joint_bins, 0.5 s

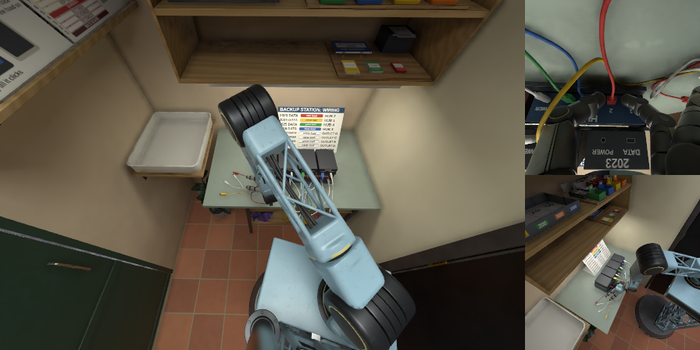R joints -52 61 -12 126 16 -45 -71, 577 348 46, 65 20 -74, -28 96 2, 27, tips 0 -25 176, 30 126 155, 0 26 177, -30 126 155. Torso joints 701. Base. Camera 8 224 1000, 53 16 -83, 28 -96 0

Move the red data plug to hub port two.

123 111 129 149 129 128 128 45 128 128 128 128 128 128 128 127 128 128 128 128 128 128 128 128
